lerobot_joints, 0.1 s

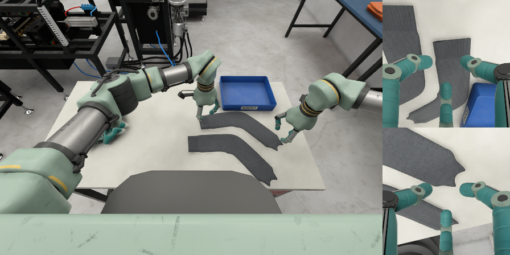R joints 79 67 -100 109 -126 84 -17, 428 -374 941, 2 3 -100, -80 -60 -4, 43, tips 0 -30 146, 26 15 146, -26 15 146. L joints 71 1 -83 68 -143 105 66, 533 -58 939, 0 -4 -100, 83 56 -2, 44, tips 0 30 147, 26 -15 147, -26 -15 147. Torso joints 481. Base. Head 0 57. Camera 97 -4 1503, 54 0 -84, 0 -100 0
{"right_j1.pos": 78.7, "right_j2.pos": 66.7, "right_j3.pos": -99.5, "right_j4.pos": 109.1, "right_j5.pos": -125.5, "right_j6.pos": 83.8, "right_j7.pos": -16.6, "right_grip.pos": 31, "right_thumb_x.pos": 0.0, "right_thumb_y.pos": -30.1, "right_thumb_z.pos": 146.3, "right_index_x.pos": 25.6, "right_index_y.pos": 14.6, "right_index_z.pos": 146.5, "right_middle_x.pos": -25.6, "right_middle_y.pos": 14.7, "right_middle_z.pos": 146.5, "left_j1.pos": 71.2, "left_j2.pos": 1.1, "left_j3.pos": -82.7, "left_j4.pos": 67.8, "left_j5.pos": -142.6, "left_j6.pos": 105.3, "left_j7.pos": 66.4, "left_grip.pos": 31, "left_thumb_x.pos": 0.0, "left_thumb_y.pos": 30.1, "left_thumb_z.pos": 146.7, "left_index_x.pos": 25.8, "left_index_y.pos": -15.1, "left_index_z.pos": 146.8, "left_middle_x.pos": -25.8, "left_middle_y.pos": -15.1, "left_middle_z.pos": 146.8, "t1.pos": 481.4, "forward.pos": 0.0, "left.pos": 0.0, "turn_left.pos": 0.0, "pan.pos": 0.0, "tilt.pos": 57.3}

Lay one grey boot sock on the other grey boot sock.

{"right_j1.pos": 77.5, "right_j2.pos": 67.0, "right_j3.pos": -100.3, "right_j4.pos": 108.0, "right_j5.pos": -125.2, "right_j6.pos": 81.0, "right_j7.pos": -22.1, "right_grip.pos": 31, "right_thumb_x.pos": 0.0, "right_thumb_y.pos": -29.9, "right_thumb_z.pos": 146.8, "right_index_x.pos": 25.7, "right_index_y.pos": 14.9, "right_index_z.pos": 146.7, "right_middle_x.pos": -25.7, "right_middle_y.pos": 14.9, "right_middle_z.pos": 146.7, "left_j1.pos": 70.5, "left_j2.pos": -0.6, "left_j3.pos": -82.9, "left_j4.pos": 64.6, "left_j5.pos": -142.9, "left_j6.pos": 103.7, "left_j7.pos": 71.2, "left_grip.pos": 31, "left_thumb_x.pos": 0.0, "left_thumb_y.pos": 30.3, "left_thumb_z.pos": 146.7, "left_index_x.pos": 26.1, "left_index_y.pos": -15.0, "left_index_z.pos": 147.1, "left_middle_x.pos": -26.1, "left_middle_y.pos": -15.0, "left_middle_z.pos": 147.1, "t1.pos": 481.8, "forward.pos": -0.2, "left.pos": -0.1, "turn_left.pos": 0.0, "pan.pos": 0.0, "tilt.pos": 57.3}
